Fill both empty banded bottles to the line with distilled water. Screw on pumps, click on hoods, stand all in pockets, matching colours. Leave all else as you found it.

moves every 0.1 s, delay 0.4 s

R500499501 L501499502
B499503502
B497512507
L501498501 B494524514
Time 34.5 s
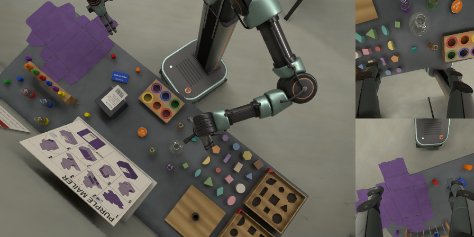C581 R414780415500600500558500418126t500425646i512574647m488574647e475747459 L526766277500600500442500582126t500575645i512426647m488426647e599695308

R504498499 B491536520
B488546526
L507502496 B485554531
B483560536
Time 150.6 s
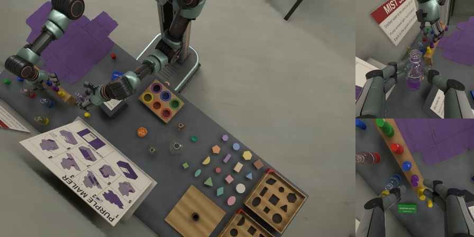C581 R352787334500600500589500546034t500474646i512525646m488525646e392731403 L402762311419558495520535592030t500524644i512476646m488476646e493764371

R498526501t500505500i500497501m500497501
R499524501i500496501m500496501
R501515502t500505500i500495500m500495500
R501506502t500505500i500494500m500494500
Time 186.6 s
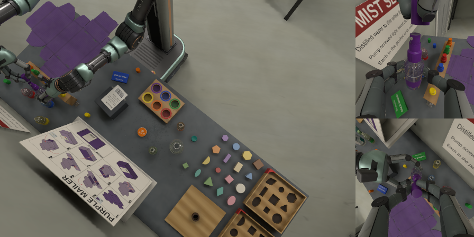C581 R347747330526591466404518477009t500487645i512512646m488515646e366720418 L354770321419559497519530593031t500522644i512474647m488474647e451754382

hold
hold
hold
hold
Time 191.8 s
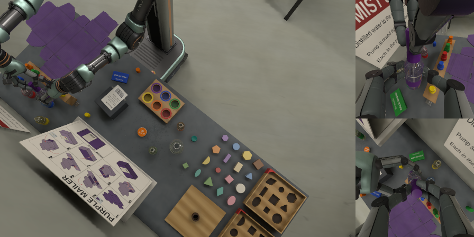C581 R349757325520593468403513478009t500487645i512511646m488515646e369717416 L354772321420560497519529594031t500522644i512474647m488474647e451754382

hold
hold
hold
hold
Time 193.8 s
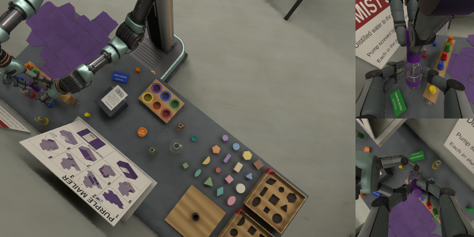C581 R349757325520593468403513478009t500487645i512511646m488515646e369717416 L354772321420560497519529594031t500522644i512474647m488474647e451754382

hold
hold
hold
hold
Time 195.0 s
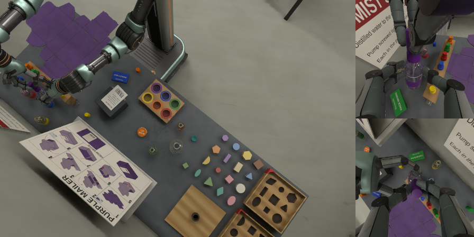C581 R349757325520593468403513478009t500487645i512511646m488515646e369717416 L354772321420560497519529594031t500522644i512474647m488474647e451754382

hold
hold
hold
hold
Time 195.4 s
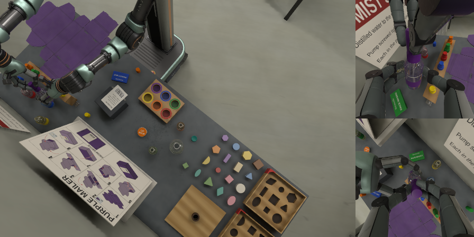C581 R349757325520593468403513478009t500487645i512511646m488515646e369717416 L354772321420560497519529594031t500522644i512474647m488474647e451754382

hold
Rt500528484m500475488
hold
hold
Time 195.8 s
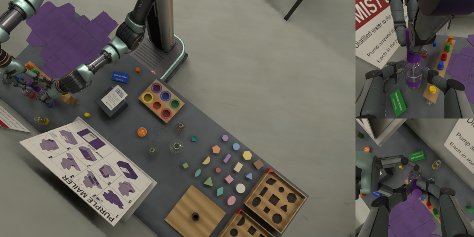C581 R349757325520593468403513478009t500487645i512511646m488515646e369717416 L354772321420560497519529594031t500522644i512474647m488474647e451754382

hold
hold
hold
hold
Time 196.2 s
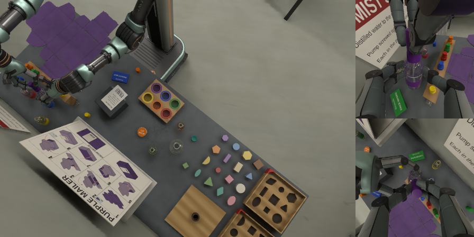C581 R349757325520593468403513478009t500487645i512511646m488515646e369717416 L354772321420560497519529594031t500522644i512474647m488474647e451754382

R501500503t500515493i500489495m500487495
Rt500499500i500499500m500499500
Rt500498500i500501500m500501500
Rt500498500i500502500m500502500
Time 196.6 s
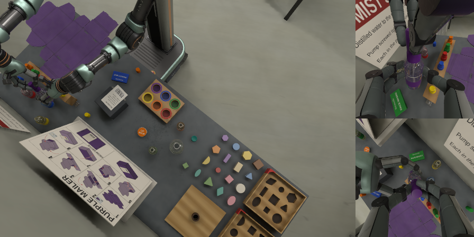C581 R349757325520593468403513478009t500487645i512511646m488515646e369717416 L354772321420560497519529594031t500522644i512474647m488474647e451754382

Rt500498500i500504500m500504500
Rt500493500i500510500m500508500
Rt500490500i500513500m500509500
Rt500492500i500509500m500505500
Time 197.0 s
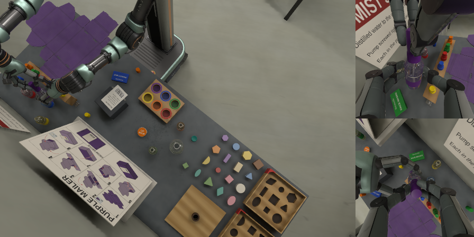C581 R349757325520593468403513478014t500484645i512513646m488517646e369717416 L354772321420560497519529594031t500522644i512474647m488474647e451754382

Rt500496500m500501500
hold
hold
hold
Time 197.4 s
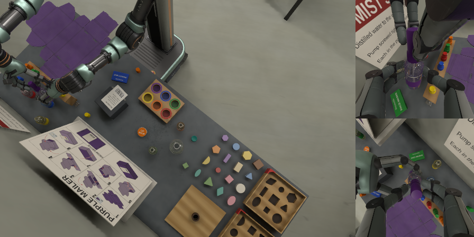C581 R349757325520593468403513478033t500475645i512524646m488526646e369717416 L354772321420560497519529594031t500522644i512474647m488474647e451754382

R500496503
R499491505
R497482508
R495472512
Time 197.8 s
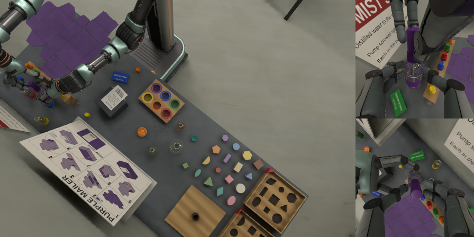C581 R349757325520593468403513478034t500474645i512525646m488525646e369717416 L354772321420560497519529594031t500522644i512474647m488474647e451754382

R494470516501503498500 L500499502501500501500
R494481522504507494500 L500498502502501502500
R495496525506511492500 L501497503506503504500
R496509523506513491500 L500496504509505506500
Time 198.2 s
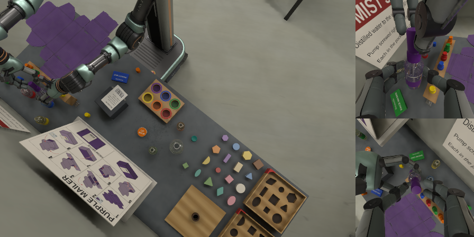C581 R348751327520593468403513478034t500474645i512525646m488525646e369718416 L354772321420560497519529594031t500522644i512474647m488474647e451754382

R498517520506514490500 L501495504513506508500
R500523517506515490500 L501494505515507510500
R501525515506516490500 L502493506515507510500
R501525514505515491500 L502494506514506510500
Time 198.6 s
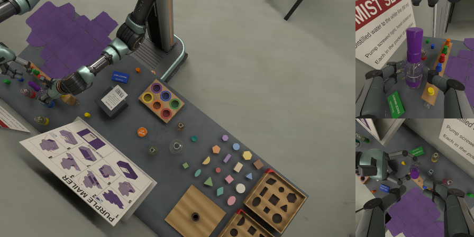C581 R345748336524593471403523492034t500474645i512525646m488525646e366722419 L354771322417556505521523595031t500522644i512474647m488474647e453754380

R501525513505515491500 L502494506511505508500
R500526513505516491500 L502496504508503506500
R500525513505516491500 L501496502504502503500
R501526514505516491500 L501498501502501501500
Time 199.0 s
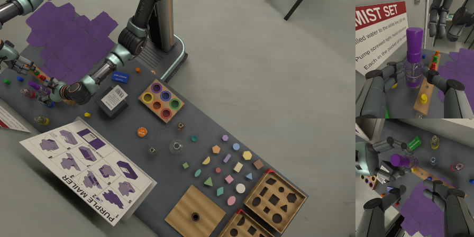C581 R345756341530591473407535513034t500474645i512525646m488525646e366728422 L354769324412543521527509596031t500522644i512474647m488474647e455752375

R501524513504515492500
R501523513504514492500 L501499502
R502518510503511494500
R502511507502507496500
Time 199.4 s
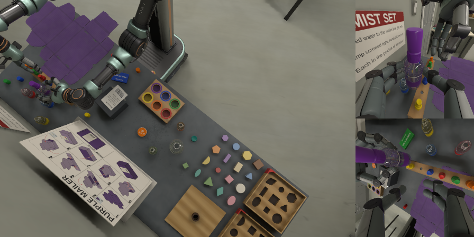C581 R345768346536589472419545538034t500474645i512525646m488525646e366737428 L354768325410534529531501595031t500522644i512474647m488474647e456750371

R501505504502504498500
R500502503501502499500
hold
hold
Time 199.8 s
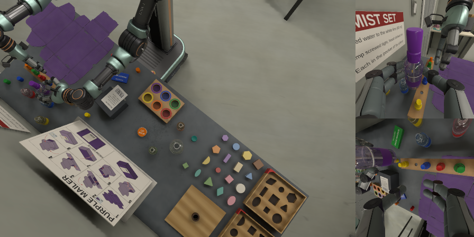C581 R346776350539587470430550552034t500474645i512525646m488525646e366742432 L354768325410534529531501595031t500522644i512474647m488474647e456750371

hold
hold
hold
R502498500
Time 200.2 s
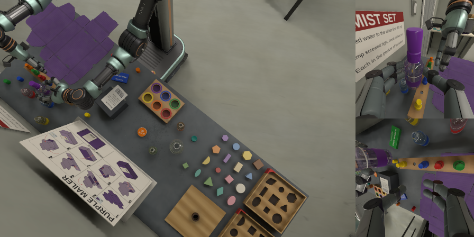C581 R345777351540587470432550554034t500474645i512525646m488525646e366743433 L354768325410534529531501595031t500522644i512474647m488474647e456750371

hold
hold
hold
hold
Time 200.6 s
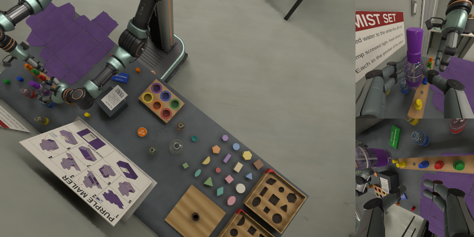C581 R346777350540587470432550554034t500474645i512525646m488525646e366743433 L354768325410534529531501595031t500522644i512474647m488474647e456750371

hold
B498502500
B494508500
B488516500
